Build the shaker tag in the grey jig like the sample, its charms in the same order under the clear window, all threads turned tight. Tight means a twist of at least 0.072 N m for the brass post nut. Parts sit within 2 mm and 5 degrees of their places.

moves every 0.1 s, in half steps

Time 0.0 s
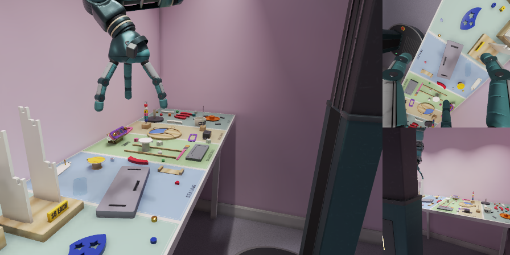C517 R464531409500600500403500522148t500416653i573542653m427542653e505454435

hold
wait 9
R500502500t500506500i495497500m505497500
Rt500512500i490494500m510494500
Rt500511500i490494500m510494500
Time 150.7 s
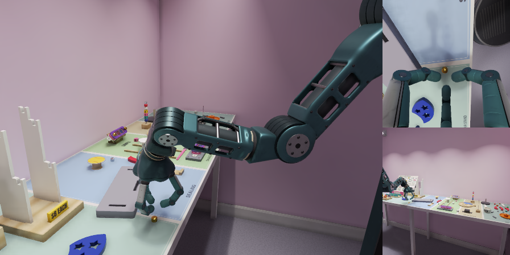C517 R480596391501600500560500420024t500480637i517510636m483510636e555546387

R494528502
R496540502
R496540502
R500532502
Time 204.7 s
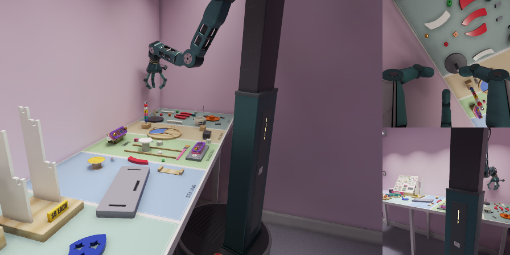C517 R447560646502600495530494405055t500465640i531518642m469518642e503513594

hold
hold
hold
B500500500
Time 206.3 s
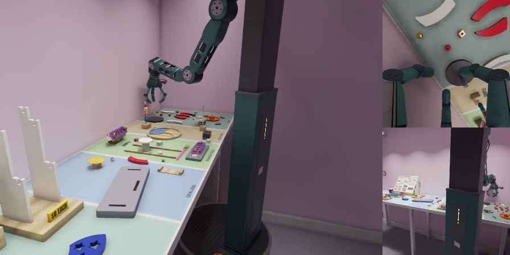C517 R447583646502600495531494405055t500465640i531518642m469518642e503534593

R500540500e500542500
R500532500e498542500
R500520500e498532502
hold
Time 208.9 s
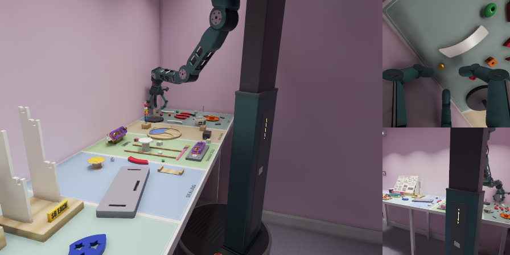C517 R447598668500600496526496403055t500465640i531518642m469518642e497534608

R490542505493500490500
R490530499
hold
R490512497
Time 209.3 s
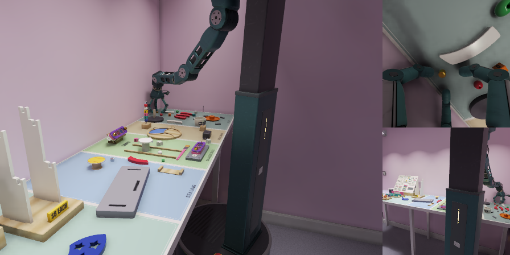C517 R447604669499600495526495403055t500465640i531518642m469518642e497532609

hold
hold
R490506493
R493506488
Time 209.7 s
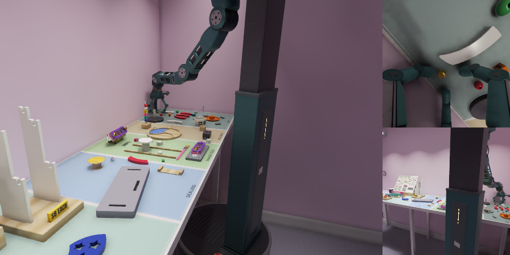C517 R447604669499600495525495403055t500465640i531518642m469518642e497533609

R493506482
R495504480
R497500480
R497500480
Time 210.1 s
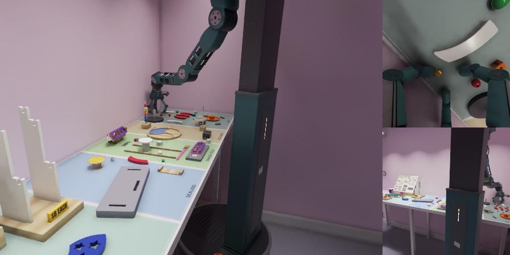C517 R447604666501600493525493403055t500465640i531518642m469518642e497534607

R499500480
R501500484
R501500490
R500498496
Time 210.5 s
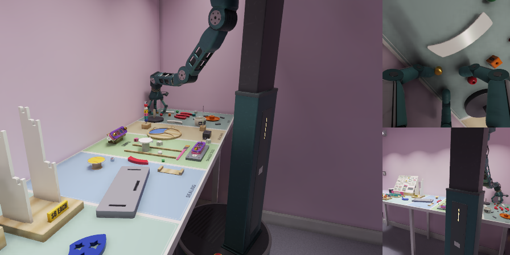C517 R447605663503600493526492404055t500465640i531518642m469518642e497535605

R500492500
R498484502
R498474502
R500466502
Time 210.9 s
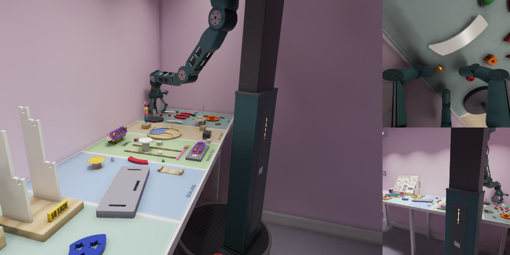C517 R447601663504600493526492404055t500465640i531518642m469518642e497535605

R500464500
R500468500
R498478500
R500486500
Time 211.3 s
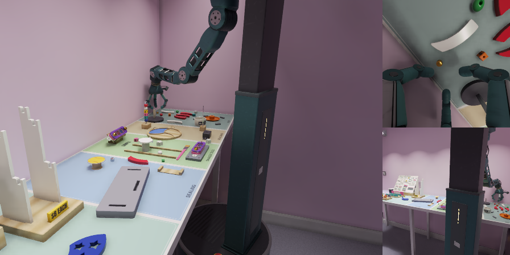C517 R447595663504600493526492404055t500465640i531518642m469518642e498535605

hold
R500498500
hold
hold
R499504512504502502500t500506496i495497494m504498494
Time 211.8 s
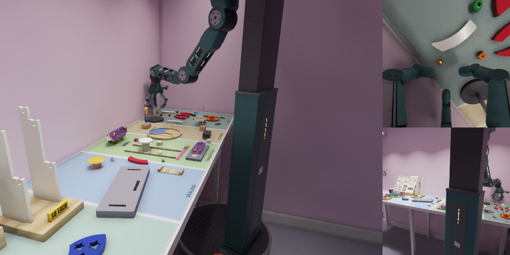C517 R447594663504600493526492404055t500465640i531518642m469518642e498535605

R501508522510504505500t500512496i491495494m509495494
R502508524510504505500i490494496m510494496
R503506520508502503500i494497499m509495499
R501504514i495497500m505497500
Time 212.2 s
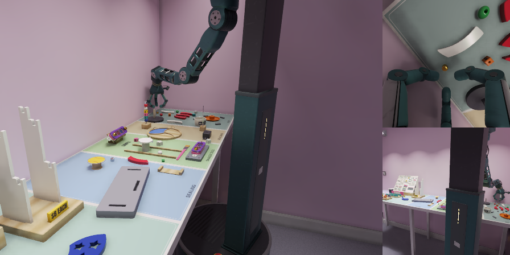C517 R447595668501600499524499403032t500477637i522513637m479512637e499536605

Rt500501500i496498500m504498500
Rt500503499i499500499m501499499
Rt500506498i496498497m504497497
Rt500499500i499499500m501499500
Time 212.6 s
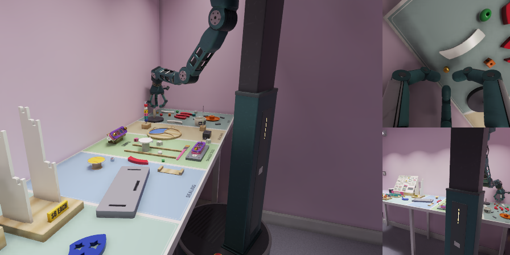C517 R447596669501600500524500403025t500480636i519511636m483510636e499536605

Rt500502499i494497498m506497498
Rt500499501i500500501m499501501
Rm498501501
R500502500
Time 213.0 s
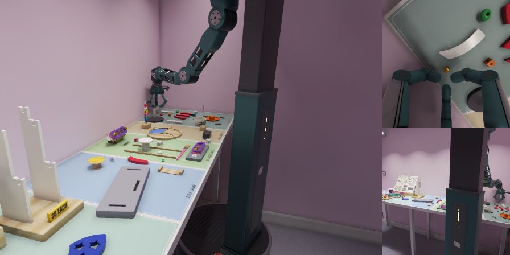C517 R448596669501600500524500403022t500480636i516509635m484509636e499536605

R500514500500500502500i501501501
R502530500
R502540500
R500542500
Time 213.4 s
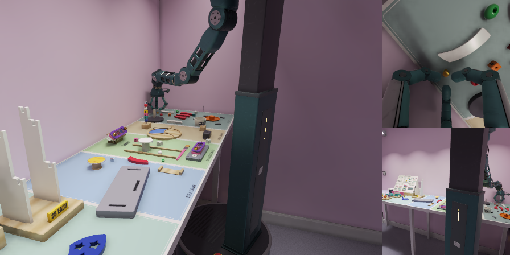C517 R448601669500600500524500403024t500480636i517510636m483510636e499536606

R500532500
R500520500
R500510500
hold
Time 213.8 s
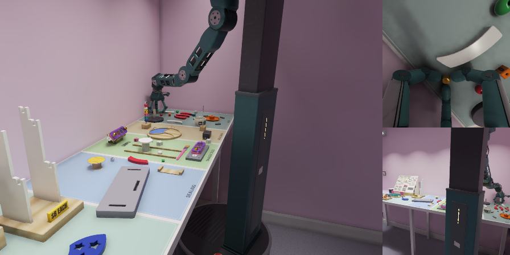C517 R448606669500600500524500403024t500480636i517510636m483510636e498535606

hold
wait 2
Rt500505500i496498500m504498500
hold
Rt500505500i496498500m504498500
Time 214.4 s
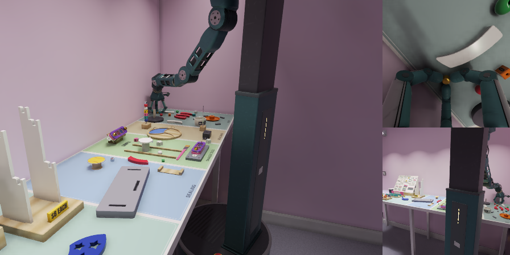C517 R448606669500600500524500403016t500484636i514508636m486508636e498535606

Rt500504500i496498500m504497500
Rt500504500i496498500m504498500
Rt500499500i499500500m504497500
Rt500500499i498499498m502499498
Rt500502497i495497496m504498496
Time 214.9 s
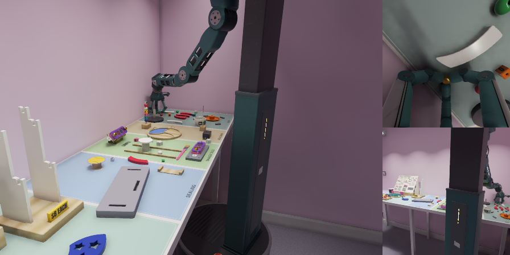C517 R448606669500600500524500403012t500485637i513508637m488507637e498535606

Rt500502498i497498497m502499497
Rt500502499
Rm501499499
Ri498498499
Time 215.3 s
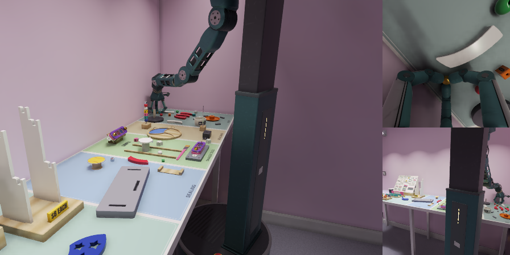C517 R448606669500600500524500403012t500486636i512507636m488507636e498535606

hold
hold
R500496500
R500490500
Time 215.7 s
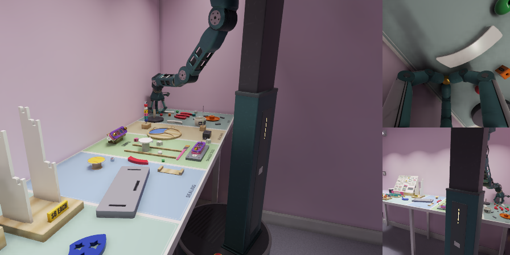C517 R448606669500600500524500403012t500486636i513507636m488507636e498535606

R500486500
R500480500
R500474500
R500472500
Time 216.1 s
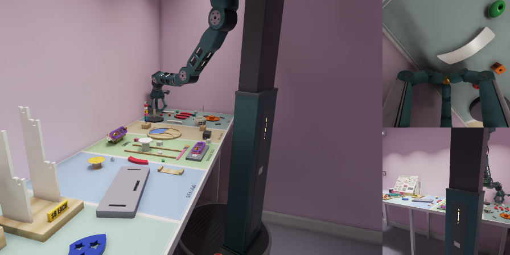C517 R448602669500600500524500403012t500486636i513507636m488507636e499536606

R500474500
R500480500
hold
hold
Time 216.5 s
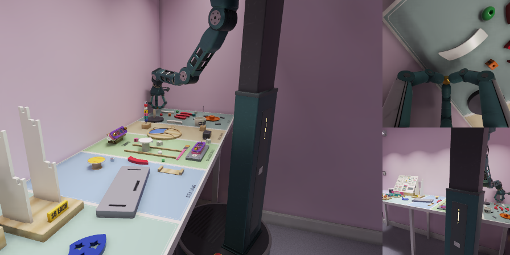C517 R448598668500600500524500403012t500486636i513507636m488507636e499536605

hold
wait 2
R500498502i497497498m502498499
hold
hold
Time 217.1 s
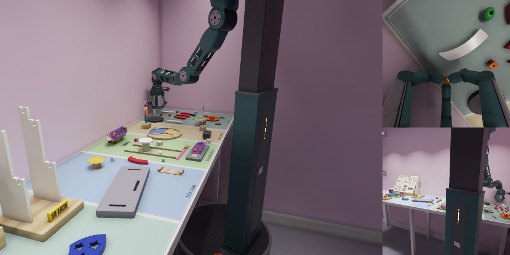C517 R448598669500600500524500403012t500486636i512507636m488507636e499536606

hold
R509492491i498497498
R517484481i498497498
R521482477i498497498
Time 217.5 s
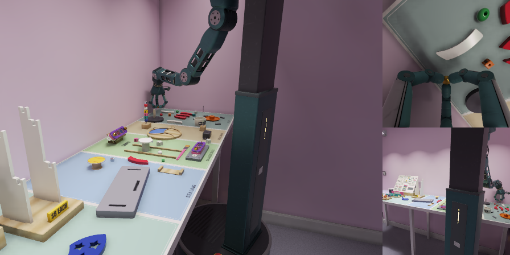C517 R449596667500600500524500403012t500486636i512507636m488507636e501538604

R517484479i497497498
R511492489500500500500i497497498
R502498496i497497498m502498498
Ri497497498m502498498
